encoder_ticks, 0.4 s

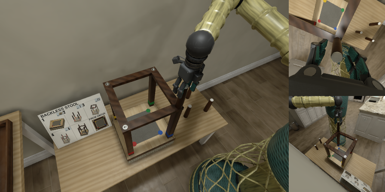R joints 110 65 79 131 101 90 119, 543 -255 640, 1 0 -100, -81 -59 -1, 64. Torso joints 736. Base. Camera 688 198 1181, 4 -59 -80, -100 -8 1
3300,2787,2949,3543,3195,3070,3407,64,736,0,0,2048

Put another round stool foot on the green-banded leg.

3343,2823,2967,3528,3229,3086,3374,69,736,0,0,2048
